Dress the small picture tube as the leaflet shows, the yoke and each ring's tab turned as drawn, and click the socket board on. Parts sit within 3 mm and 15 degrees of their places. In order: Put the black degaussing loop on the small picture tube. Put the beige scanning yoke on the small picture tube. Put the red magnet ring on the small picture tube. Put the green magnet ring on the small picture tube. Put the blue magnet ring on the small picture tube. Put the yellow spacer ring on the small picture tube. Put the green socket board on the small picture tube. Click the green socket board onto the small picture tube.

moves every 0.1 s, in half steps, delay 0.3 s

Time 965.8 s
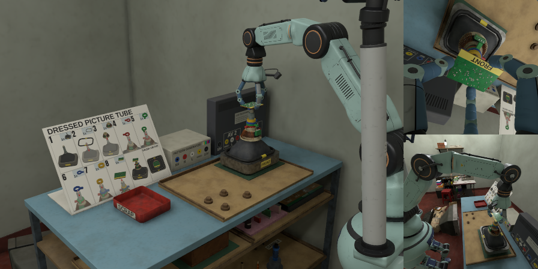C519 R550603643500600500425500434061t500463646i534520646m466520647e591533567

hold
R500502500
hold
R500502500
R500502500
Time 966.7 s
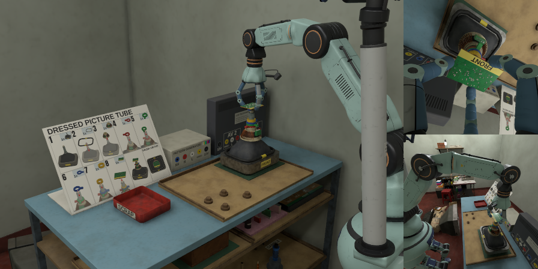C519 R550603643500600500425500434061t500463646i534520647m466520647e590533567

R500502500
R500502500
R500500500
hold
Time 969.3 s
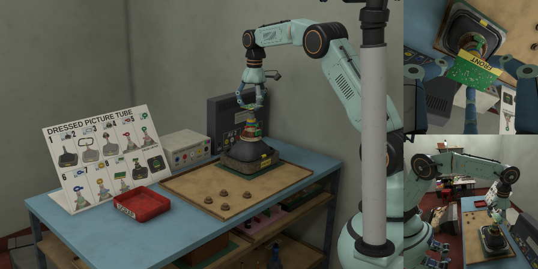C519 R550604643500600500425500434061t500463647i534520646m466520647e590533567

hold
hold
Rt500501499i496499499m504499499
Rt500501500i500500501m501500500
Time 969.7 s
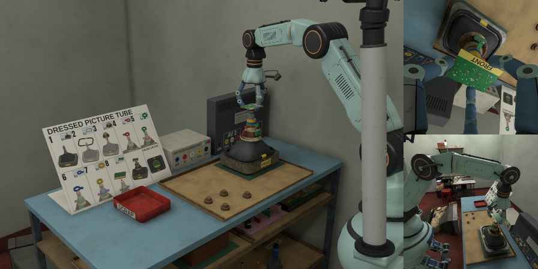C519 R550604643500600500425500434061t500463647i534520646m466520647e590533567

Rt500498500i502501500m498501500
Rt500496500i503502500m497502500
Rt500492500i505503500m495503500
Rt500494500i504502500m496502500
Rt500497500i501500500m499501500
hold
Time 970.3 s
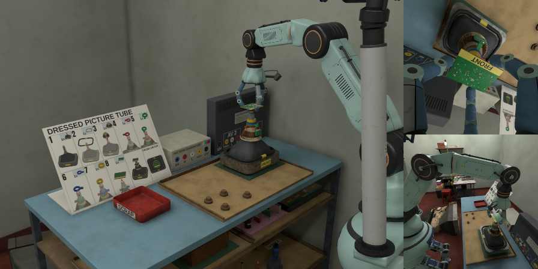C519 R550604643500600500425500434065t500461647i536521647m464521647e590533567

R500496500
R500488500
R496484499
R493486494
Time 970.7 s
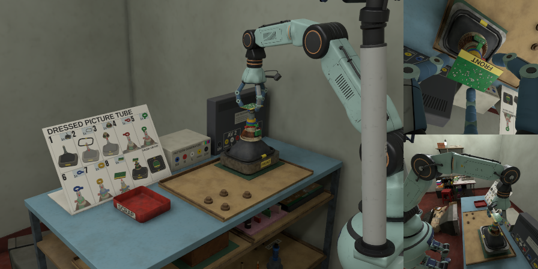C519 R550604643500600500425500434073t500455647i539522647m461523647e590533567

R492492493
R495496496
hold
hold
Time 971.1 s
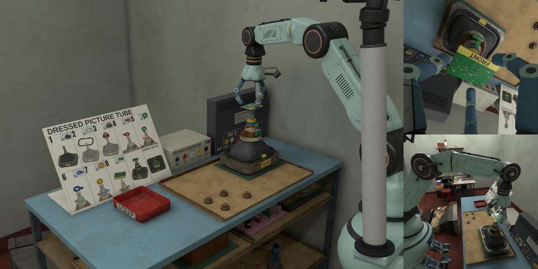C519 R549601642500600500425500434073t500455647i539522647m461523647e590533567

hold
Rt500506500i495497500m505497500
Rt500512500i489494500m510494500
Rt500513500i489494500m510494500
Rt500511500i490494500m510494500
Rt500512496i486492495m514492495
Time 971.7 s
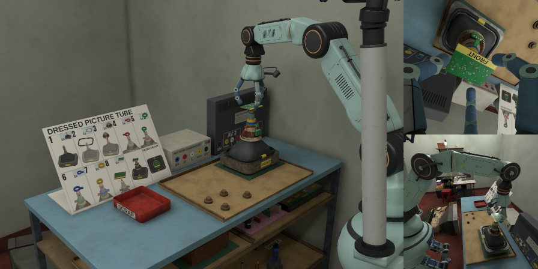C519 R548601642500600500425500434071t500456647i538522647m462522647e590533567

Rt500503500i497498500m503498500
Rt500512496i486492494m514492494
R500504500t500522490i475485485m525485486
R500508500t500496501i505503502m496502502
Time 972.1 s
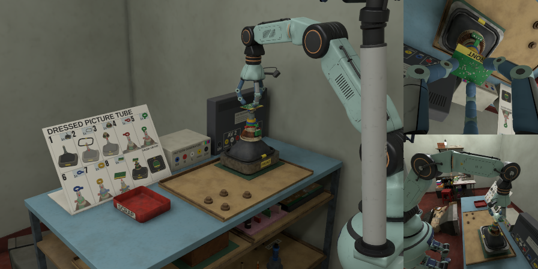C519 R548601642500600500425500434039t500473646i524514646m476514646e590533567

R500514500t500487505
R500516500
R500516500t500494502
R500522500t500495502i507504503m493504503
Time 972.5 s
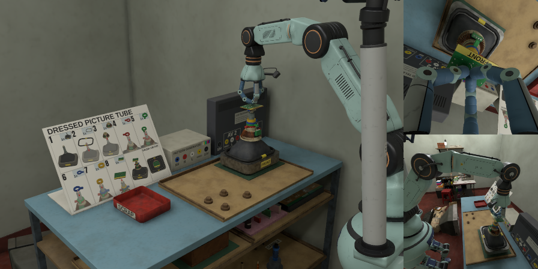C519 R548601642500600500425500434004t500487641i508504639m492504639e590533567

R500528500t500495502i507504503m493504503
R500532500t500494502
R499528502t500494502i508504503m492505503
Rt500493502m491505503
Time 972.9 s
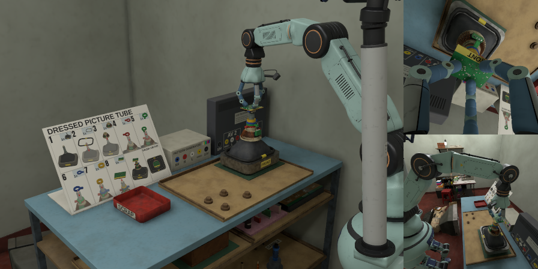C519 R548603642500600501425500434031t500475645i520512645m480512645e590533567

Ri509504503
Rt500492502i510505503m490506503
Rt500491503m489506504
Ri511505504m489507504
Rt500484503i518509504m482511504
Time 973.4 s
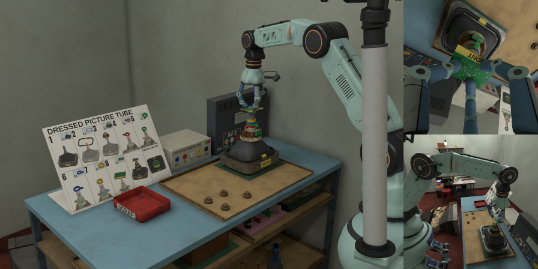C519 R549604642500600501425500434033t500475645i521513645m479512645e590533567

R498516501t500468502i531517502m469518502
R499508502t500465500i534519500m466520500
R499502502t500472498i531517498m469518498
R500486500t500500499i502501499m496502499
R501486498t500512500i490494500m510494500
R502496501t500513501i487493501m514492501
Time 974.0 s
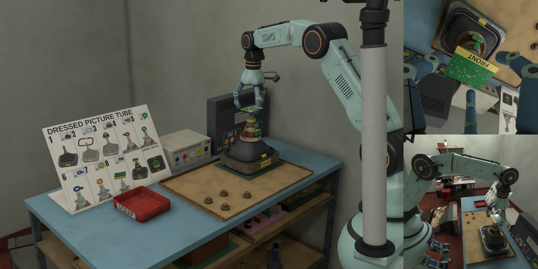C519 R548605642500600500425500434096t500443647i549528647m451528647e590533567

R503500503i492496500
R503500503t500503500i496498500
R503500503
R503500503t500501500
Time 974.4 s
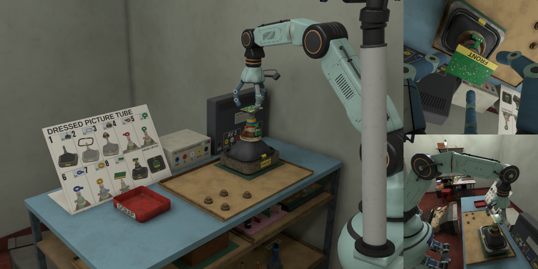C519 R549603642500600500425500434082t500452646i543525646m457525646e590533567

hold
R501502502
R501508502
R500512500
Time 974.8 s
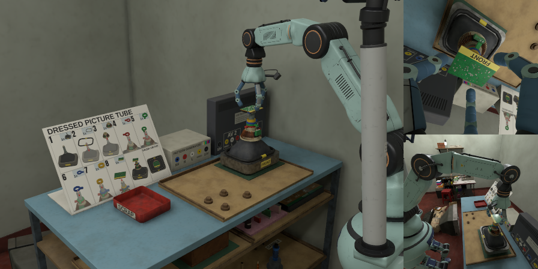C519 R549603643500600500425500434078t500454646i541523646m459524647e590533567

R500516500
R500516500
hold
hold
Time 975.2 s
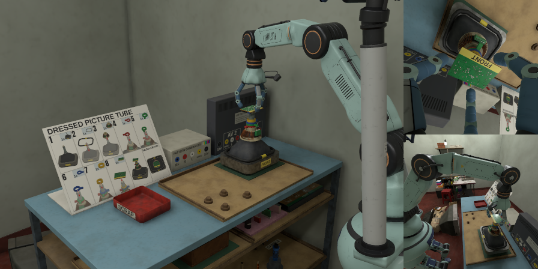C519 R549605643500600500425500434077t500454646i541523646m459524647e590533567

hold
Rt500510500i490495500m510494500
Rt500503500i496498500m504497500
Rt500503500i497498500m503498500
Rt500505500i496498500m504498500
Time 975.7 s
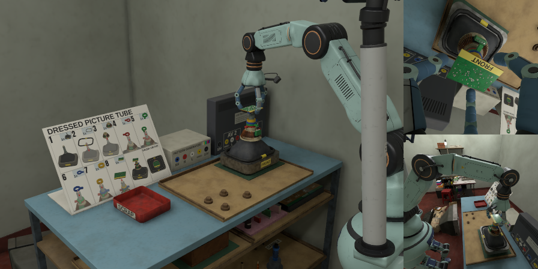C519 R550606643500600500425500434077t500454646i541523646m459524647e590533567

Rt500505500
Rt500501500i499500500m501500500
Rt500503499i494497498m506497498
Rt500507498i489494497m512494497
